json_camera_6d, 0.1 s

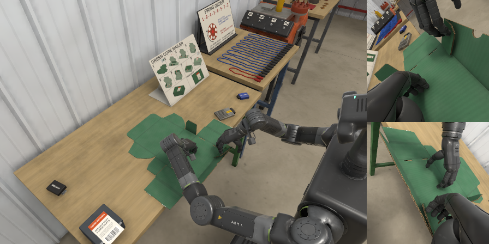R 222 137 1173, 14 71 69, -98 0 19, 67, tips 15 7 124, 22 88 125, 4 88 126, -12 88 122, -27 90 109. L 23 173 1210, -1 69 72, -62 56 -54, 80, tips 15 0 124, 21 -95 125, 4 -95 125, -12 -95 122, -28 -95 107. Base. Camera 1796, 0 -71 -71
{"right": {"position": [0.222, 0.137, 1.173], "rotation": [-0.136, 0.703, -0.698, -0.981, 0.002, 0.193], "gripper": 0.067, "thumb": [0.015, 0.007, 0.124], "index": [0.022, 0.088, 0.125], "middle": [0.004, 0.088, 0.126], "ring": [-0.012, 0.088, 0.122], "little": [-0.027, 0.090, 0.109]}, "left": {"position": [0.023, 0.173, 1.210], "rotation": [0.781, 0.459, -0.424, -0.624, 0.561, -0.543], "gripper": 0.080, "thumb": [0.015, 0.000, 0.124], "index": [0.021, -0.095, 0.125], "middle": [0.004, -0.095, 0.125], "ring": [-0.012, -0.095, 0.122], "little": [-0.028, -0.095, 0.107]}, "base": [0.000, 0.000, 0.000]}

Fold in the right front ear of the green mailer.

{"right": {"position": [0.221, 0.136, 1.175], "rotation": [-0.135, 0.702, -0.699, -0.981, 0.004, 0.194], "gripper": 0.066, "thumb": [0.015, 0.006, 0.124], "index": [0.021, 0.086, 0.126], "middle": [0.004, 0.089, 0.126], "ring": [-0.012, 0.088, 0.122], "little": [-0.027, 0.090, 0.109]}, "left": {"position": [0.026, 0.191, 1.223], "rotation": [0.780, 0.445, -0.441, -0.626, 0.552, -0.551], "gripper": 0.080, "thumb": [0.017, -0.005, 0.125], "index": [0.021, -0.095, 0.125], "middle": [0.004, -0.105, 0.126], "ring": [-0.012, -0.095, 0.122], "little": [-0.028, -0.096, 0.107]}, "base": [0.000, 0.000, 0.000]}
